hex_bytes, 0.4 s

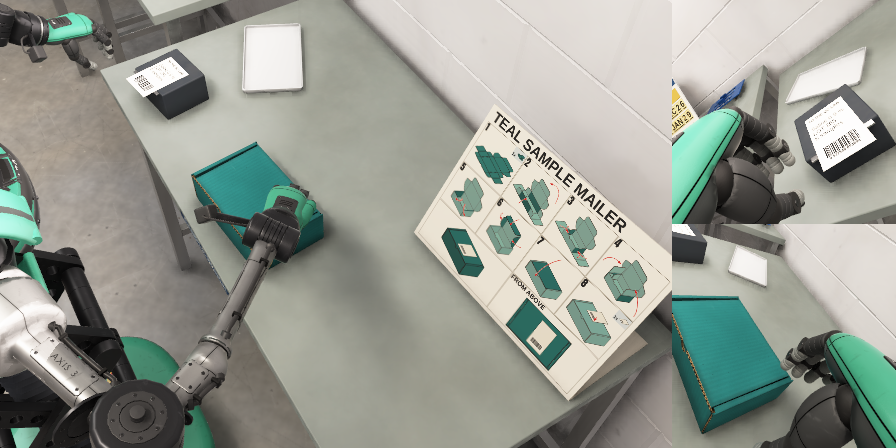R -107 955 729, -12 97 22, 25 -18 95, 75, tips 15 1 125, 20 92 126, 4 92 125, -12 93 122, -27 94 107. L -509 986 1204, 23 95 20, -74 30 -60, 23, tips 15 -27 125, 21 -66 126, 4 -66 126, -12 -66 122, -28 -68 110. Base. Camera 1947, -1 79 61, 100 1 0

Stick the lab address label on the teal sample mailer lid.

8058007FC80080080036E8008008008008008008008008008008008008008008009508878D7B5581F7E1C32800800800800800800800800800800800800800800800800800800
